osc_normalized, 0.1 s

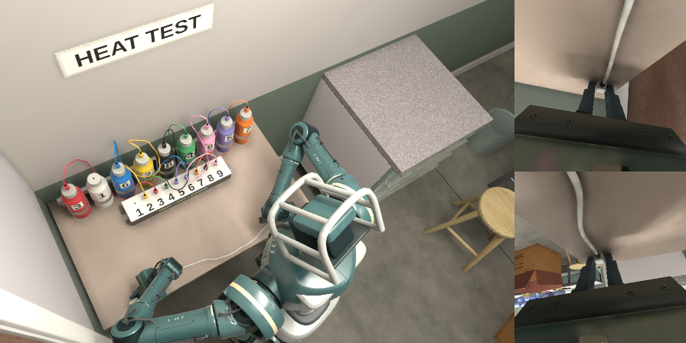R 193 -256 16, -16 -66 -73, 97 -24 0, 19. L 354 409 16, 15 67 -73, -97 22 0, 19. Base. Camera 47 435 1545, 21 -41 -89, -71 -69 15

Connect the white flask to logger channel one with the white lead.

[-0.002, 0.000, -0.003, 0.000, 0.000, 0.000, 1.00, -0.003, 0.000, 0.000, -0.002, -0.005, 0.001, 1.00, -0.001, 0.001, 0.001]
